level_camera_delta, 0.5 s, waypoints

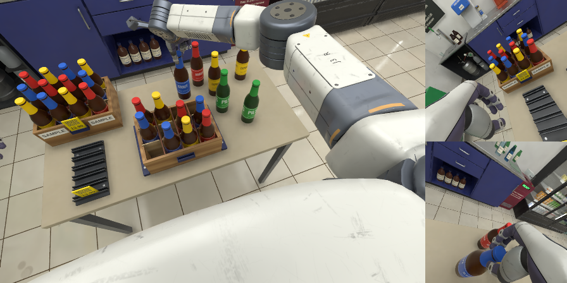R -130 489 636, 0 100 0, 12 0 99, 21, tips 15 30 124, 24 65 126, 6 66 125, -9 40 58, -21 40 53. L -531 432 217, 0 100 0, 51 0 -86, 13, tips 15 -33 125, 24 -61 126, 7 -61 126, -10 -40 66, -21 -39 59. Base. Head -20 61. Camera 745, 0 87 49, 100 0 0

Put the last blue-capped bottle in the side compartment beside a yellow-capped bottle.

R498409417500487500485t503526490i498486496m500488495r499502498l500501499 L500499499500500500500t500499500i500501500m500500500l500500500
